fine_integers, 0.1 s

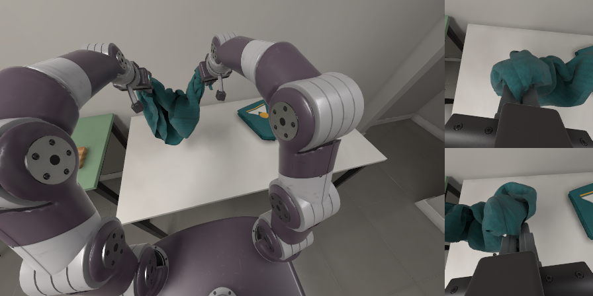R 576 -98 1314, 69 12 -72, 18 -98 0, 8. L 576 127 1313, 69 -8 -72, -12 -99 0, 11. Base. Camera 16 -17 1629, 60 -14 -79, -23 -97 0
57642,-9753,131373,-28378,-2552,-11547,821,57641,12688,131323,28678,-1655,11592,1064,0,0,0

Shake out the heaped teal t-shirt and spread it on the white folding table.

57637,-9754,131588,-28377,-2512,-11564,419,57626,12682,131501,28674,-1679,11613,572,-8,-6,-1
